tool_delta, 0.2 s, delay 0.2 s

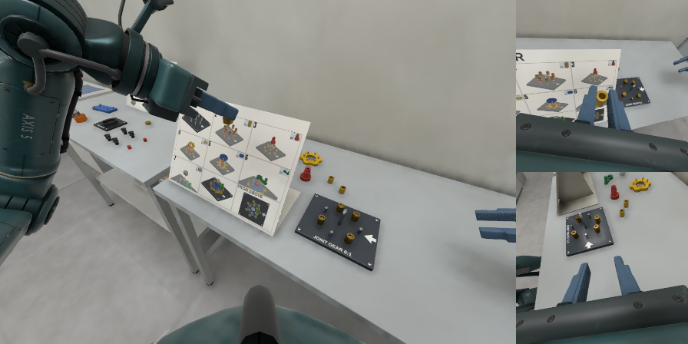R 439 304 211, -67 58 47, 57 0 82, 38. L -55 122 314, 65 57 50, 61 0 -79, 17. Base. Camera 1296, 0 64 77, 100 0 0

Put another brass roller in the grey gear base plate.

R500500500 L500500500500500500484 B494472523
